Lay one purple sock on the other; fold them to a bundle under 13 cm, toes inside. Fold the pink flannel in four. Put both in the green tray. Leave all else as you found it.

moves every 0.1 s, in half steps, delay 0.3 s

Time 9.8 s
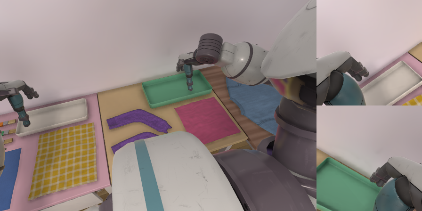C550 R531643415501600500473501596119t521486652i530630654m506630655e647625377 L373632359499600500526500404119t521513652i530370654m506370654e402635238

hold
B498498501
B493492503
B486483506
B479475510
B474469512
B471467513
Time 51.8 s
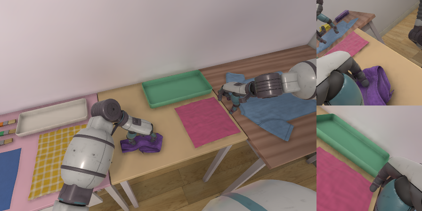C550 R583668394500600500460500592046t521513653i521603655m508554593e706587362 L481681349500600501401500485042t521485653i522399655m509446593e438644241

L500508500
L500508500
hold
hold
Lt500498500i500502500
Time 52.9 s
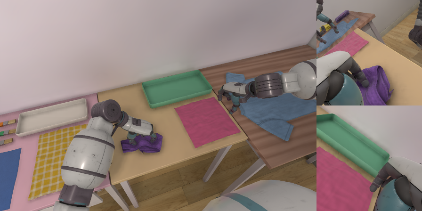C550 R583668394500600500460500592046t521513653i521603655m508554593e706587362 L482682349501600501401501485038t521482653i521401655m509446593e438644241

Lt500496500
Lt500496500i500505500
Lt500496500
Lt501496500i501505500
Lt501496500i501505500
Lt501496500
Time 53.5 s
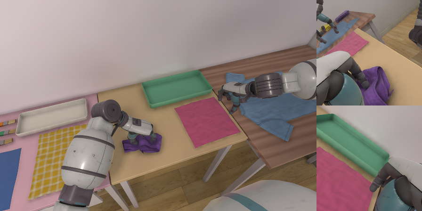C550 R583668394500600500460500592046t521513653i521603655m508554593e706587362 L482682349501600501401501485030t521475653i521404655m509446593e438644241

Lt500496500i501505500
Lt500496500
L498508499t500496500i501505500
Lt500495500i500505500
Li500505500
Lt500495500i501506500
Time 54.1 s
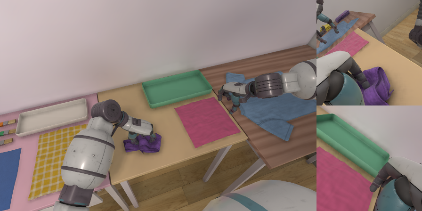C550 R583668394500600500460500592046t521513653i521603655m508554593e706587362 L482682349501600501401501485025t521472654i522406655m509446593e438644241

Lt500495500i501506500
Li501506500
L498508499t500495500i501507500
Lt500495500i500501500
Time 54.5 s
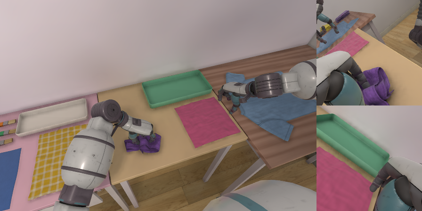C550 R583668394500600500460500592046t521513653i521603655m508554593e706587362 L482682349501600501401501485020t521467654i522408655m509446593e438644241

Lt500495499
L498508499t500495499
Lt500495500
Lt500497500
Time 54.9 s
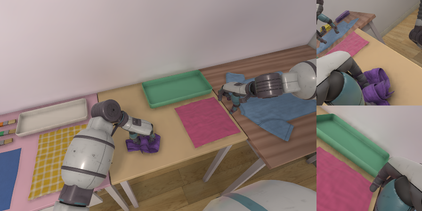C550 R583668394500600500460500592046t521513653i521603655m508554593e706587362 L482682349501600501401501485013t521461654i522410655m509446593e438644241

Lt500497500
Lt500496500
hold
Lt500496500
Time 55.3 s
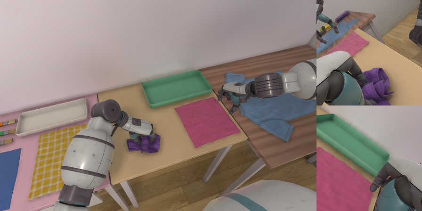C550 R583668394500600500460500592046t521513653i521603655m508554593e706587362 L481682349501600501401501485009t522457653i522409655m509446593e438644241

Lt500496500
Lt500496500
Lt500496500
Lt500495500
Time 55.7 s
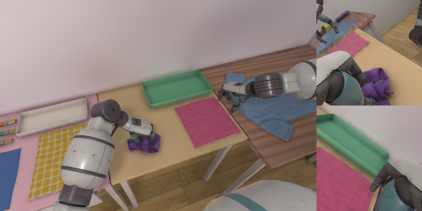C550 R583668394500600500460500592046t521513653i521603655m508554593e706587362 L481682349501600501401501485005t522453654i522409655m509446593e438644241

Li500503499
Lt500493497i501509498m500500499
Lt501488495i502515498m500501496
Lt501485494i502518497
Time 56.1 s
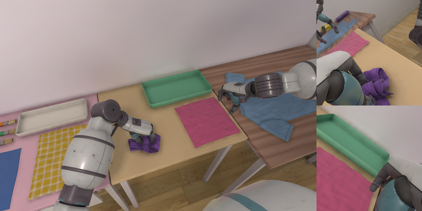C550 R583668394500600500460500592046t521513653i521603655m508554593e706587362 L481682349501600501401501485000t522448654i522409655m509446593e438644241

Li502515497m500500496
L498508499t501487495i502515497m500500496
Lm500500496
Lm500500496
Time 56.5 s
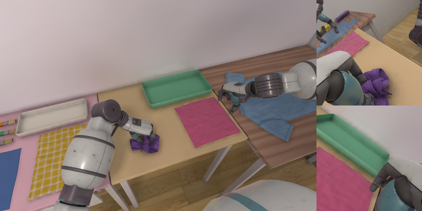C550 R583668394500600500460500592046t521513653i521603655m508554593e706587362 L482682349501600501401501485000t522444652i523415654m509447590e438644241

L498502499m500500496
L502478501m500500496
L508450502m500500497
L521424503499500502500t501486495m500499497
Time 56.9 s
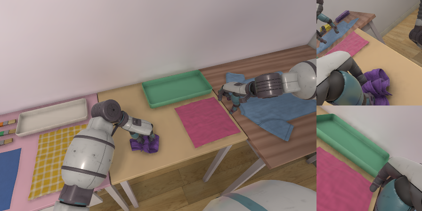C550 R583668394500600500460500592046t521513653i521603655m508554593e706587362 L482682349501600501401501485000t522444652i523415654m509446584e438644241

L535418505497500501500
L548424506497500501500m500498498
L555438510
L553454509
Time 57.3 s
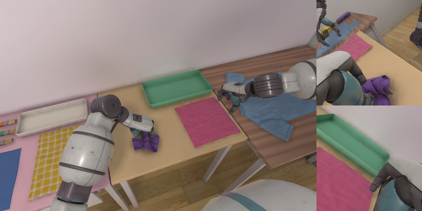C550 R582668394500600500460500592046t521513653i521603655m508554593e706587362 L484671349500600500401500485000t522444652i523416654m509446580e436642245

L545468507i502515496
L527482504
hold
hold
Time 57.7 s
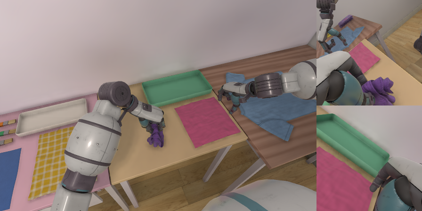C550 R583668394500600500460500592046t521513653i521603655m508554593e706587362 L493660351499600500401499485000t522444653i523416654m509444578e437642251

hold
hold
hold
hold
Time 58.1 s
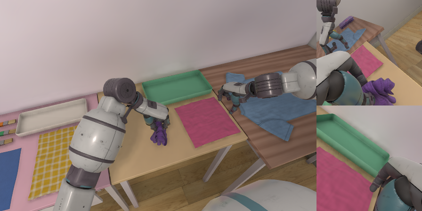C550 R582668394500600500460500592046t521513653i521603655m508554593e706587362 L497658351499600500401499485000t522444653i523416654m509444578e437642254

hold
hold
hold
hold
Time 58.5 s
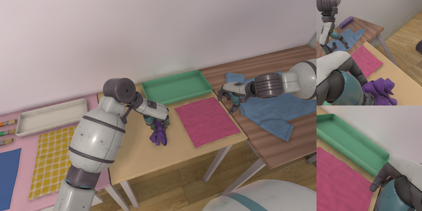C550 R583668394500600500460500592046t521513653i521603655m508554593e706587362 L497658351500600500401499485000t522444653i523416654m509444578e437642254

hold
hold
hold
hold
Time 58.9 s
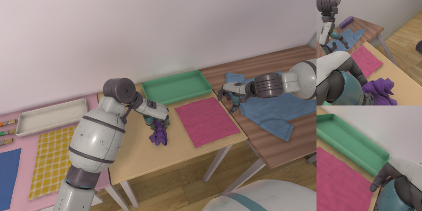C550 R582668394500600500460500592046t521513653i521603655m508554593e706587362 L497658351500600500401499485000t522444653i523416654m509444578e437642254

hold
hold
hold
hold
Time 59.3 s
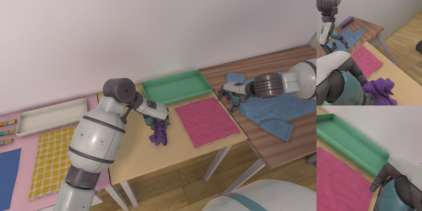C550 R582668394500600500460500592046t521513653i521603655m508554593e706587362 L497658351500600500401499485000t522444653i523416654m509444578e437642254

hold
hold
hold
hold
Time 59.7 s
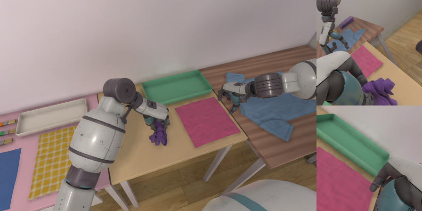C550 R582668394500600500460500592046t521513653i521603655m508554593e706587362 L497658351500600500401499485000t522444653i523416654m509444578e437642254

L504520502500500496500
L504540502501500487500
L492550498504500478500
L473544496505498469500
L459540492507498466500
L455536493508500464500
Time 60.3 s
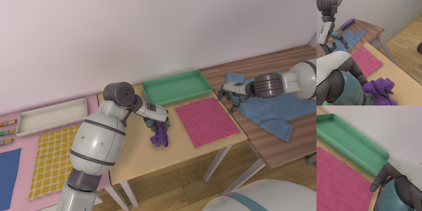C550 R583668394500600500460500592046t521513653i521603655m508554593e706587362 L498663351505600500401505485000t522444653i523416654m509444578e438644252

L453532492507500466500
L452530494505500465500
L451530491505500465500
L451528491507500466500
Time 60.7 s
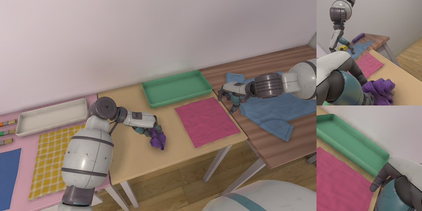C550 R582668394500600500460500592046t521513653i521603655m508554593e706587362 L490671350532595505406532486000t522444653i523416654m509444578e442649240

L455524493505500469500
L460522495504500473500
L467518496503500479500
L474516495502500486500
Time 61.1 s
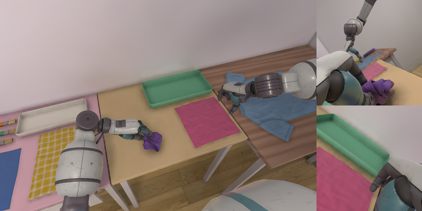C550 R582668394500600500460500592046t521513653i521603655m508554593e706587362 L481676349554584509417555487000t522444652i523416654m509444578e446653237

L484508497502500492500
hold
hold
hold
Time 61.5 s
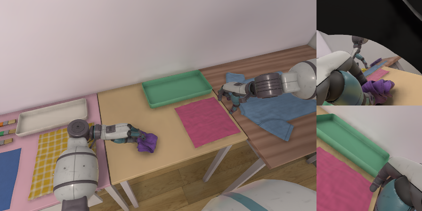C550 R582668394500600500460500592046t521513653i521603655m508554593e706587362 L476679348564576510424564488000t522444652i523416654m509444578e449655237

hold
Lt501487495i502514497
Lt501499498i501508498m500501504
Lt500520501i500498500m500501507
Lt501527501i499492500m500501512
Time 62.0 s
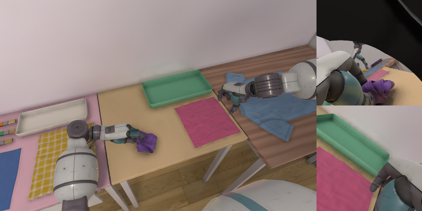C550 R583668394500600500460500592046t521513653i521603655m508554593e706587362 L476678348564577510424564488000t522444652i523416654m509444578e449655238

Lt500531500i499489500m500501506
Lt500519500m500500503
Lt499509500i499498500m500500504
Lt499506500
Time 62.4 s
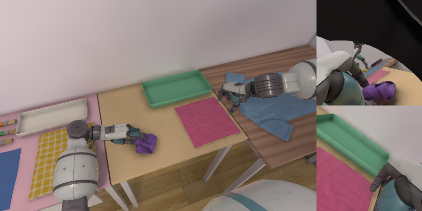C550 R582668394500600500460500592046t521513653i521603655m508554593e706587362 L476678348564577510424564488016t522465653i522411654m509446588e448655238

Lt499506501
Lt499507500
Lt499508501
hold
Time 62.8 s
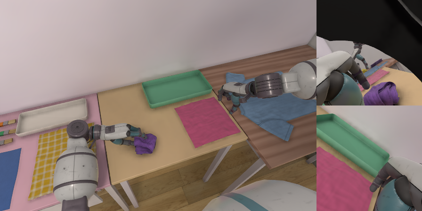C550 R583668394500600500460500592046t521513653i521603655m508554593e706587362 L476678348564577510424564488028t522474653i521407654m509446593e448655238

Lt499509501
L496498500t499511501i500498500
L481482498t499516500i500495500
R499502502 L467462496499498502500t499520500i500491500
L464448492494488504500t500516499i500492500
L473444492489476506500t501501500
R501500498 L492446494486468507500t501494500
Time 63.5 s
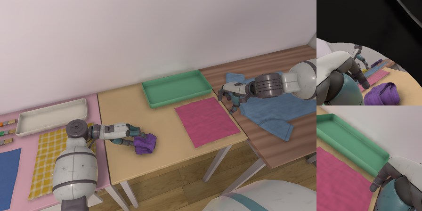C550 R583668394500600500460500592046t521513653i521603655m508554593e706587362 L474676348563577510424564488040t521485653i521403654m509446593e447654237

R501502498 L511448501488466508500
L532460508488466508500
L546474515488466508500
L555488519486466507500
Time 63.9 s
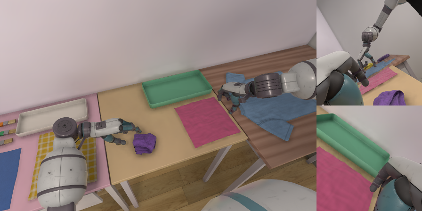C550 R582668394500600500460500592046t521513653i521603655m508554593e706587362 L469666347559580513425560473049t522491653i521397654m509446593e443650231

R500502500 L556496521486466507500
L555504523488466508500
R500502500 L555508523488466508500e497492479
L557510524487466509500e495492487
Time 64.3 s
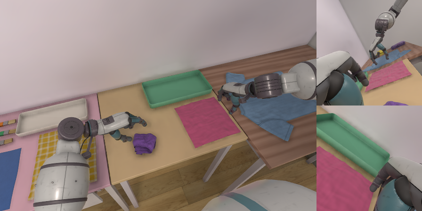C550 R583669394500600500460500592046t521513653i521603655m508554593e706587362 L479660350549585518431551448046t522488653i521397654m509446593e442648220

L557508524487466509500
R500502500 L559508525490466508500
L556510526490466508500
L558510527488466508500
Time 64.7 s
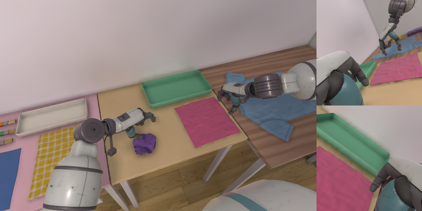C550 R582669394500600500460500592046t521513653i521603655m508554593e706587362 L488662354540589520441542431046t522488653i521397654m509446593e441646218

L556508526487466509500
R500502500 L559510525487466509500
L556510526487466509500
R500502500 L558510527487466509500
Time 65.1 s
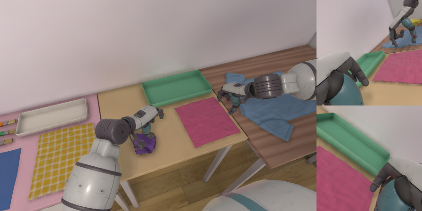C550 R582669394500600500460500592046t521513653i521603655m508554593e706587362 L499663359530593520457532415046t522488653i521397654m509446593e443649221

L558510527487466509500
R500502500 L558510527487468509500
L556510526487468509500
R500502500 L556510526484468510500
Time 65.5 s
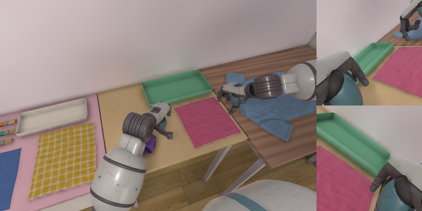C550 R582669394500600500460500592046t521513653i521603655m508554593e706587362 L511666365519597516480520404046t522488653i521397654m509446593e458663235

R500502500 L558510527484466510500
L556508526487468509500
L553508524487470509500
R500500500 L547508522487474509500
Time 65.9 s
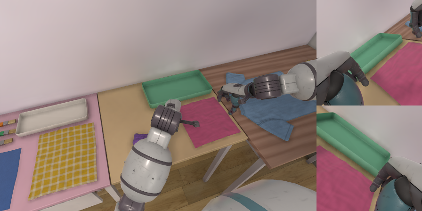C550 R582670394500600500460500592046t521513653i521603655m508554593e706587362 L522668370510599510502510401046t522488653i521397654m509446593e473672250

R500502500 L542508519490478508500
L535506516492482507500
L530504512494486504500
L519502507
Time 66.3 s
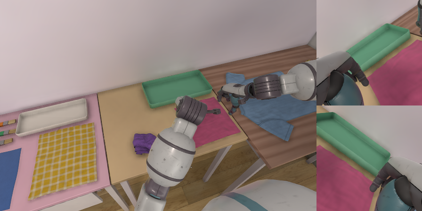C550 R582670394500600500460500592046t521513653i521603655m508554593e706588362 L530669374504600504520503402046t522488653i521397654m509446593e485675261

hold
hold
hold
R500504500 L500504500
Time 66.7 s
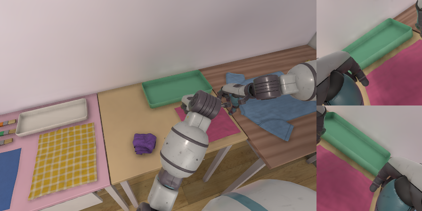C550 R583670394500600500460500592046t521513653i521603655m508554593e706588362 L536670376501600500530500405046t522488653i521397654m509446593e493677268

R503522499 L500524500499500502500
R504544500 L499544497
R504554500 L499554497
R503550499 L501548498
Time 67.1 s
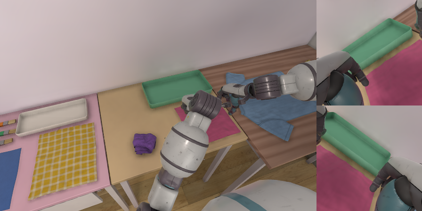C550 R582670394500600500460500592046t521513653i521603655m508554593e706588362 L536670376501600500530500405046t522488653i521397654m509446593e493677268

R501538498e494510504 L500540500
R500528500e494506504 L500528500
R499514502500500500500 L498516499
hold
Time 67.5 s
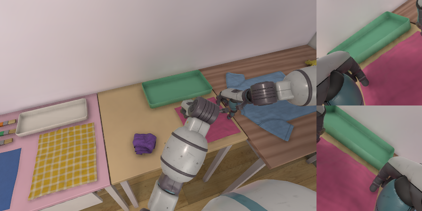C550 R583681394500600500460500592046t521513653i521603655m508554593e705593362 L536680376500600500530500405046t522488653i521397654m509446593e493678262

hold
L500506500497500501500
hold
Ri500499500
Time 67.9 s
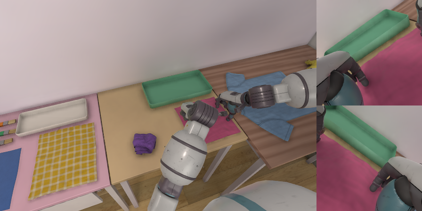C550 R583683394500600500460500592046t521512653i521604655m508554593e704593362 L536682376500600501530501405046t522488653i521397654m509446593e493678261

Rt501502500 Lt500498500i500502500
Rt500505500i500496500 L497508501t500495500i500506500
hold
R500508500t501505500 L498508499t500495500
Rt501505500i501495500 Lt500495500i500505500
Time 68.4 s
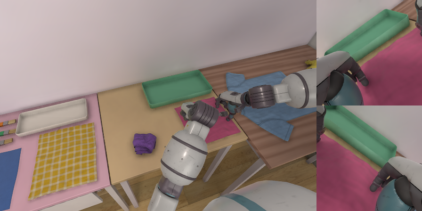C550 R583683394500600500460500592046t521513653i521604655m508554593e704593362 L536682376499600501530501405045t522487653i521397654m509446593e493678261

Li501505500
Lt500496500i501505500
Rt500505500i500495500 L500510500t500496500i501505500
Li500505500
Ri500495500 Lt500496500
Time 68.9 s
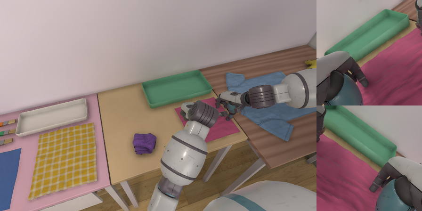C550 R583683394500600500460500592040t521517653i521599655m508554593e704593362 L536682376500600501530501405038t521481653i521400654m509446593e493678261

R502510501t501504500i501495500 L500508500
Rt501504500i501495500 Lt500496500i500505500
Ri501495500
R502508501t501505500 L498510499t500497500
Ri500495500 Lt501497500i501505500
Ri500495500
Rt500504500i500494500 L500508500t500497500
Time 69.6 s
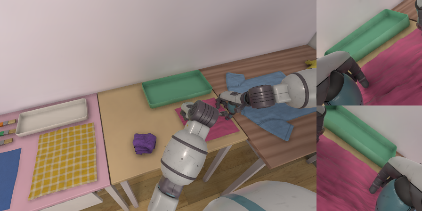C550 R583683394500600500460500592036t521519653i521597655m508554593e704593362 L536682376500600501530501405034t521478653i521402654m509446593e493678261

R502510501t500504500i501494500 Lt500496500
Rt500505500i501494500 L500510500i500505500
Ri501493500
R501510498t501505500i501493500 Lt500497500
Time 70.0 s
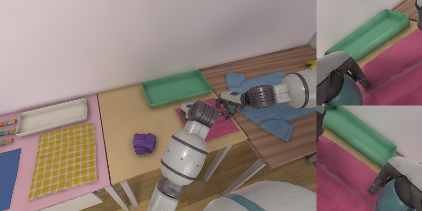C550 R583683394500600500460500592032t521521653i521594655m508554593e704593362 L536682376500600500530501405032t521477653i521403654m509446593e493678261

Rt501505500i501492500 Lt500497500i500505500
Rt500505500i501492500 Lt500496500
R503510499t500505500i501491499
Rt500505500i501490499 L498508499t500496500
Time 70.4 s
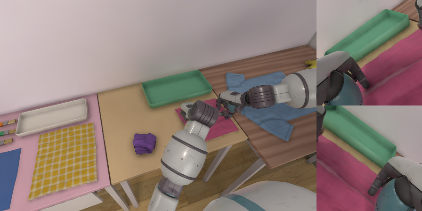C550 R583683394500600500460499592028t521524653i522590655m508554593e704593362 L536682376500600501530501405030t521475653i521404654m509446593e493678261

Rt500505499i501491499 Li501505500
R502508501t500505500i500494500 L500510500t500496500
Rt500505500i501494500 Lt500496500i500505500
Rt500504500i501494500
